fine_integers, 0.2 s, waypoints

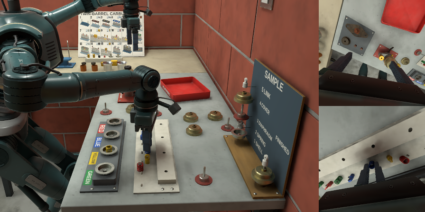R 380 -444 33, 1 1 -100, -43 -90 -1, 17. L 466 120 205, 0 0 -100, 0 -100 0, 110. Base. Camera 186 -1189 504, 27 87 -41, 96 -29 0
38019,-44399,3283,-30546,6827,-128,1687,46557,11996,20513,31415,22,-1,11000,0,0,0

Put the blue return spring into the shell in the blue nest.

37857,-44245,4783,-30543,6830,-130,886,46545,11977,20489,31417,22,-3,11000,-14,-20,-1
